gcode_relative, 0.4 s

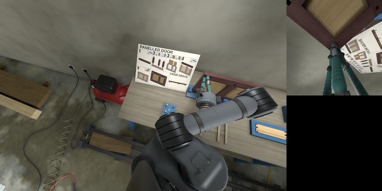R 548 110 1056, 94 30 -15, -14 -5 -99, 12. Base. Camera -12 203 1720, 33 23 -91, 57 -82 0

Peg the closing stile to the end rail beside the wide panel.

G91 G1 X6.1 Y2.6 Z0.2 A0.0 B0.0 C0.0 S0.0
